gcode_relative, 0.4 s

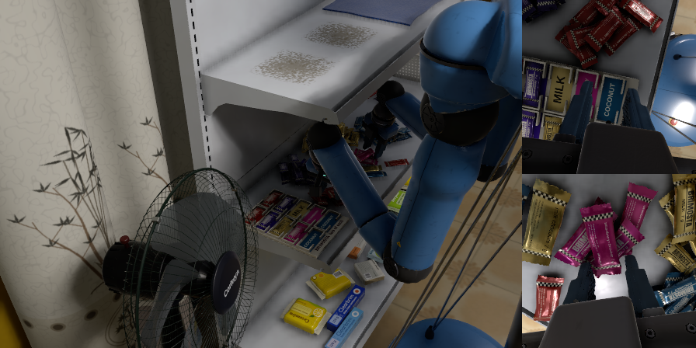R 462 -349 736, 24 -14 -96, 91 -30 27, 36. L 421 -14 811, 10 -37 -92, -99 -3 -10, 36. Base. Camera -126 999 1669, 49 -65 -57, -82 -57 -5

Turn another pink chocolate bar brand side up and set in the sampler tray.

T1 G91 G1 X0.0 Y0.0 Z-0.3 A0.0 B0.0 C0.0 S20.4
